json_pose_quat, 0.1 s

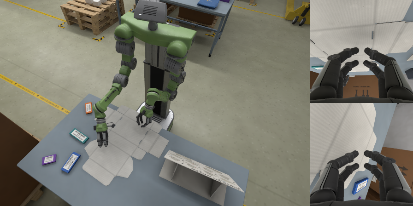R 683 -24 876, 64 45 -63, 52 35 78, 12, tips 18 -14 147, 18 14 147, -18 14 147, -18 -14 147. L 430 134 898, 47 -9 -88, 18 98 0, 12, tips 18 14 146, 18 -14 147, -18 -14 146, -18 13 146. Base. Camera 924 466 1959, -53 -26 -80, -46 89 2
{"right": {"position": [0.683, -0.024, 0.876], "rotation": [0.196, 0.420, 0.799, 0.383], "gripper": 0.012, "thumb": [0.018, -0.014, 0.147], "index": [0.018, 0.014, 0.147], "middle": [-0.018, 0.014, 0.147], "ring": [-0.018, -0.014, 0.147]}, "left": {"position": [0.430, 0.134, 0.898], "rotation": [0.245, 0.090, 0.965, -0.022], "gripper": 0.012, "thumb": [0.018, 0.014, 0.146], "index": [0.018, -0.014, 0.147], "middle": [-0.018, -0.014, 0.146], "ring": [-0.018, 0.013, 0.146]}, "base": [0.000, 0.000, 0.000]}

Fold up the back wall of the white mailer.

{"right": {"position": [0.676, -0.045, 0.869], "rotation": [0.204, 0.319, 0.882, 0.281], "gripper": 0.013, "thumb": [0.018, -0.015, 0.146]}, "left": {"thumb": [0.018, 0.015, 0.146], "middle": [-0.018, -0.014, 0.147], "ring": [-0.018, 0.014, 0.147]}}
